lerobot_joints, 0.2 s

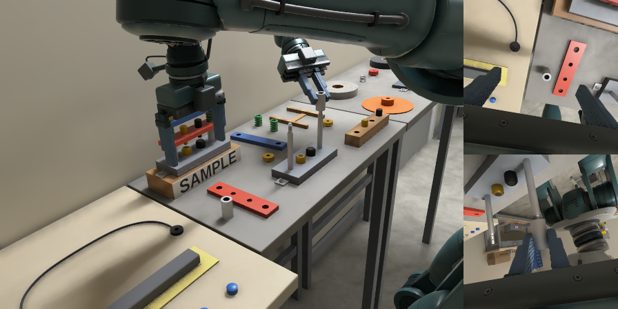R joints 88 27 -106 78 -34 88 71, 383 -56 148, -71 41 -57, -50 -87 0, 21. L joints 115 58 -123 109 -81 75 -134, 431 289 153, 0 0 -100, 0 -100 0, 110. Torso joints 445. Base. Camera -59 717 456, 61 -65 -45, -75 -66 -7
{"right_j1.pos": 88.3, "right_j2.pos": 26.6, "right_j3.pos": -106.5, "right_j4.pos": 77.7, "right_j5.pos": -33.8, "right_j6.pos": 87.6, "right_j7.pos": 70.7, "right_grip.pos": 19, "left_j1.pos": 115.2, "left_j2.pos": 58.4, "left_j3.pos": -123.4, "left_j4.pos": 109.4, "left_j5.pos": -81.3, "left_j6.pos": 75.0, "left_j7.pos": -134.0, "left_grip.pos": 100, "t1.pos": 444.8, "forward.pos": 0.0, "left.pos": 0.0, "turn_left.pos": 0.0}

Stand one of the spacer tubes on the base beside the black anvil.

{"right_j1.pos": 85.6, "right_j2.pos": 25.7, "right_j3.pos": -107.2, "right_j4.pos": 75.8, "right_j5.pos": -35.2, "right_j6.pos": 86.6, "right_j7.pos": 68.6, "right_grip.pos": 0, "left_j1.pos": 115.2, "left_j2.pos": 58.4, "left_j3.pos": -123.4, "left_j4.pos": 109.4, "left_j5.pos": -81.3, "left_j6.pos": 75.0, "left_j7.pos": -133.9, "left_grip.pos": 100, "t1.pos": 444.8, "forward.pos": 0.0, "left.pos": 0.0, "turn_left.pos": 0.0}
